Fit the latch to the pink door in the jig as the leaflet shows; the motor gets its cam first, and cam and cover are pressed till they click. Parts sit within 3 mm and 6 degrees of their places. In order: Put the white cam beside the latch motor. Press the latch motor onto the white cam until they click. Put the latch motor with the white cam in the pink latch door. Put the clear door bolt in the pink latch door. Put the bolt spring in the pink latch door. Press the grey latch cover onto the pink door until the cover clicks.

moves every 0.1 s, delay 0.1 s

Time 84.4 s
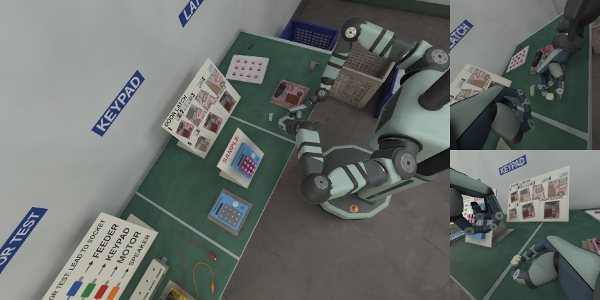C566 R535766382465551421409501541008t513524604i513551605m505538553r491536547e597688442 L527751369500600500546500411000t514466590i518458591m506462553r491464547e534677283

Lt500499499r500501503
Lm500500503
hold
Lr500500501
hold
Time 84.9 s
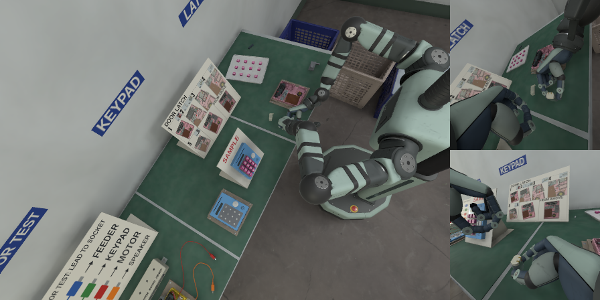C566 R535767382465551421409501541008t513524604i513551605m505538553r491536547e597688442 L527751369500600500546500411000t514467590i517458591m506463557r492465550e534677282

hold
R501498500505497504500 L497500497502504497500
R500497500511493508500t503511497 L492500493503508493500
R499497499515490511500 L487500488504511490500
R499497499518488513500 L485500486505514488500
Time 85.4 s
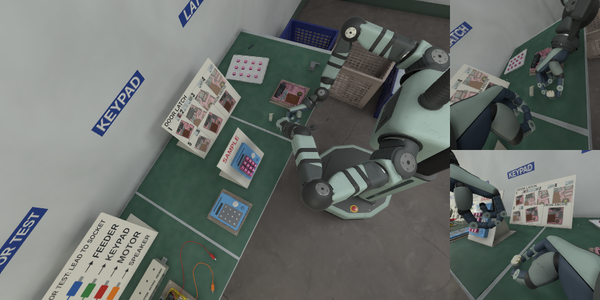C566 R535766382467556424406490534008t514524604i513551605m505538553r491536547e596688441 L525751367507600503539500408000t514467590i517458591m506463557r491465550e535680278

R499497499520488514500 L484501486506515487500
R499497500520488514500 L484501487506515487500
R499497500519487514500t500511497 L484501487505515487500
R500497500519487514500 L485500488505515487500
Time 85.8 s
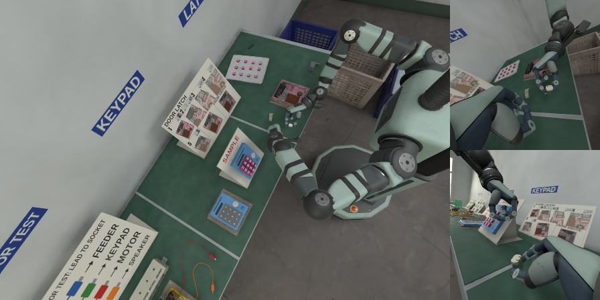C566 R534766382466570437407463509008t515524604i513551605m505538553r491536547e594686438 L518751361527596508517503402000t514467590i517458591m506463557r491465550e536685272

R500498500520487513500 L489500491504512490500
R500498500520486513500 L494500494503508493500
R500499499520485512500 L498499497502504496500
R500500499520485511500
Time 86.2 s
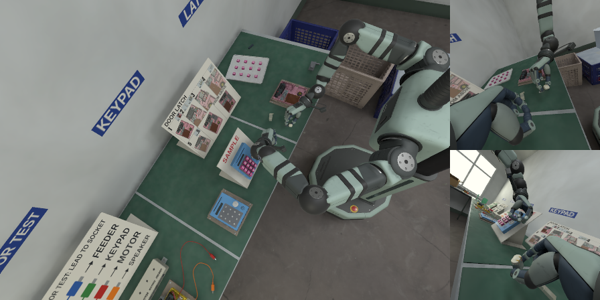C566 R533765382463579452418447477008t514524604i513551605m505538553r491536547e592684434 L514751357541591508503508400000t514467590i517458591m506463557r491465550e534687276

R500500499520485509500
R499501499520484508500
R499502500521484508500
R500503500521484507500
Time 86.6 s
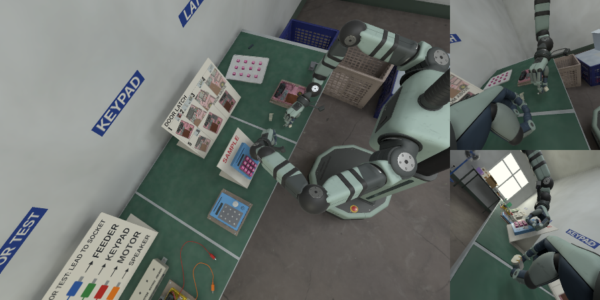C566 R532766382461586468436449443008t514524604i513551605m505538553r491536547e590679428 L514751357542590508502508400000t514467590i517458591m506463557r491465550e534687277

R500503499521483506500
R500504499521483505500t499511497
R499504499521484504500e498491484
R499505499521484504500e500492491
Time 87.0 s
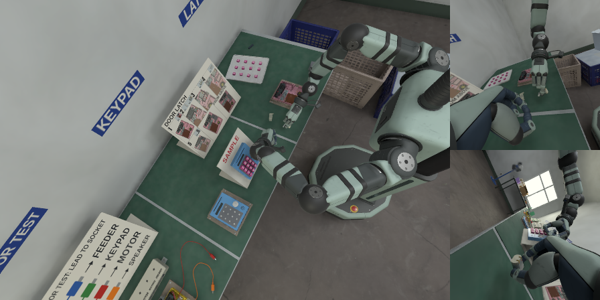C566 R531768383458590486458467415008t513524604i513551605m505538553r491536547e588674418 L514752357542590508502508400000t514467590i517458591m506463557r491465550e534687277

R500505499521483504500e501493493
R500504500520484504500e501493492
R500503500516488504500e501495495
R500501499511491503500e500498498
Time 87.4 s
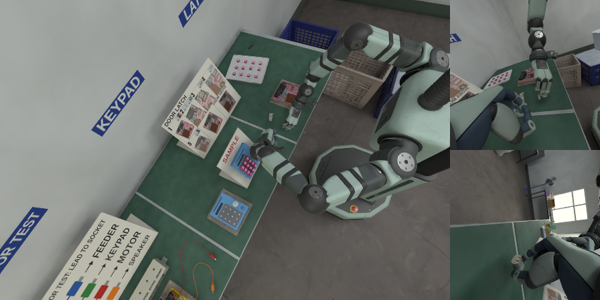C566 R530771383454589502482493402008t513524604i513551605m505538553r491536547e589671414 L514752357542590508502508400000t514467590i517458591m506463557r491465550e534687277

R502501500506495501500
hold
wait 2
R501500500
R501503500e499505504
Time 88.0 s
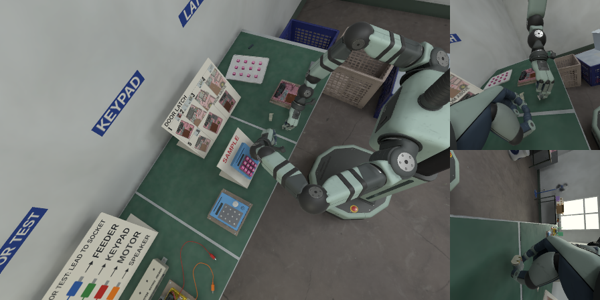C566 R530771383452587506488501401008t513524604i513551605m505538553r491536547e589670413 L514752357542590508502508400000t514467590i517458591m506463557r491465550e534687277

R501505500e499507506
R501505500e498507505
R501504500e498506504
R502503500e499506505
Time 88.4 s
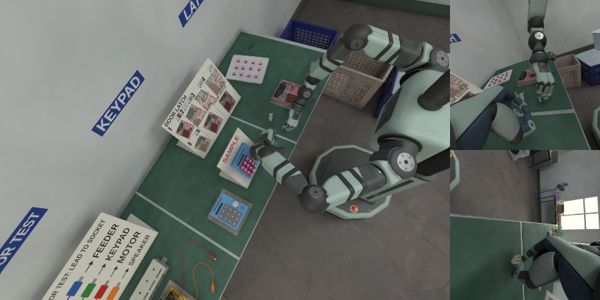C566 R530773383452587506488501401008t513524604i513551605m505538553r491536547e589671415 L514751357542590508502508400000t514467590i517458591m506463557r491465550e534687277

R502503500e500505506
R501502501e500505506 L501499500
R501501501e499504502
R501501500
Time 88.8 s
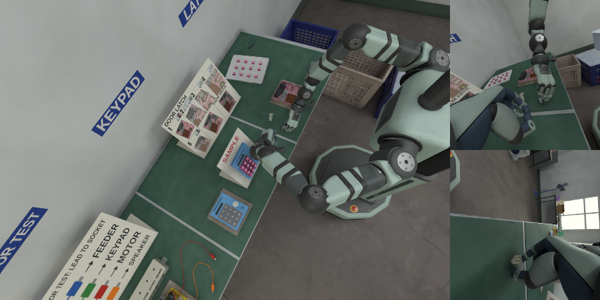C566 R530775383452587506488501401008t513524604i513551605m505538553r491536547e589673417 L514751357542590508502508400000t514467590i517458591m506463557r491465550e534687277

R501501500
R502502500
R502502500
R502502500
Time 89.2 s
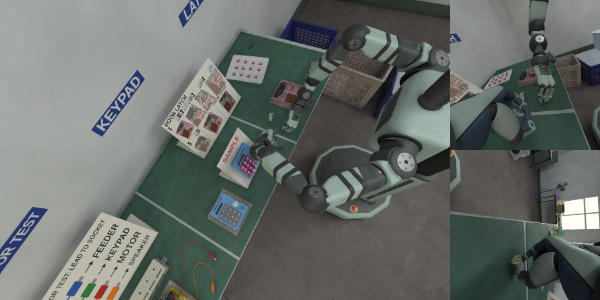C566 R530776383452587506488501401008t512524604i513551605m505538553r491536547e588674417 L513752357542590508502508400000t514467590i517458591m506463557r491465550e534687277

R501499500
hold
Lt501497499i500502499
hold
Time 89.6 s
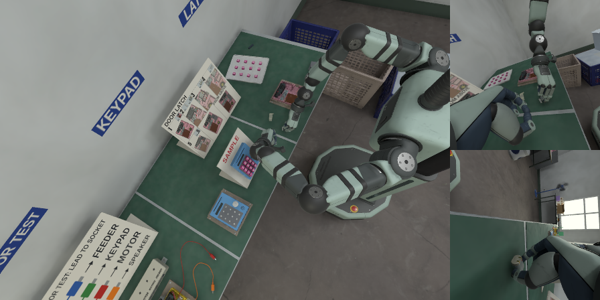C566 R530776383452587506488501401008t512524604i513551605m505538553r491536547e588674417 L513752357542590508502508400000t514467590i517458591m506463557r491465550e534687277

hold
Lt500498499
hold
R502499500t502511497
Rt501505499i501495499
Rt499500500i500499500
Rt500499500i500501500
